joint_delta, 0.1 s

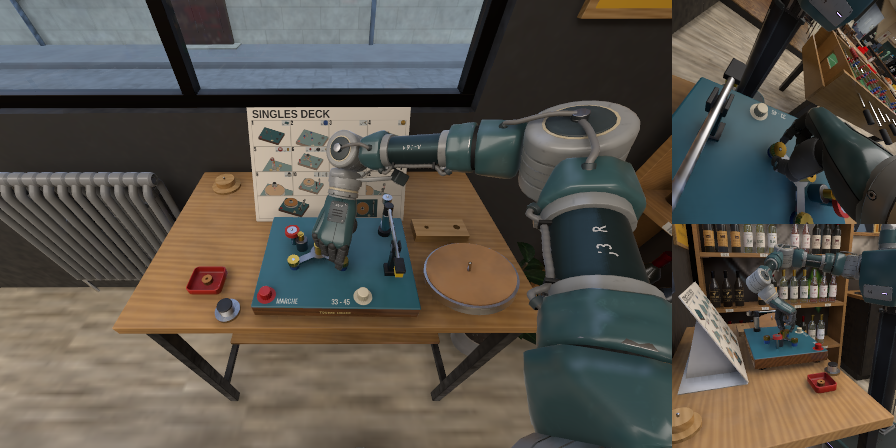R joints 103 39 -117 88 -43 84 69, 465 -128 881, -1 0 -100, -85 53 0, 11, tips 16 28 124, 15 65 125, 6 44 65, -10 42 57, -21 41 52. Torso joints 619. Base. Camera 132 -25 1342, 68 -18 -71, -26 -97 0

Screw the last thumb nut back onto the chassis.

R491457510479466578387501t500499500i500501500m500500500r500500499l499500499 B500500500
